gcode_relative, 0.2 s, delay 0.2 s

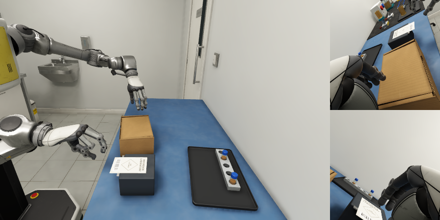R 567 -247 124, 65 0 -76, 76 0 65, 29, tips 15 28 134, 25 73 135, 7 73 135, -11 44 71. L 650 126 141, 5 -9 -99, -47 87 -10, 104, tips 9 10 133, 25 -112 135, 6 -113 135, -11 -113 131. Base. Camera 750 -716 480, 6 91 -40, 100 -5 4

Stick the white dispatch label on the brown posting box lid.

T1 G91 G1 X20.2 Y-0.4 Z-9.0 A0.0 B0.0 C0.0 S29.3
T2 G91 G1 X0.4 Y0.3 Z-0.3
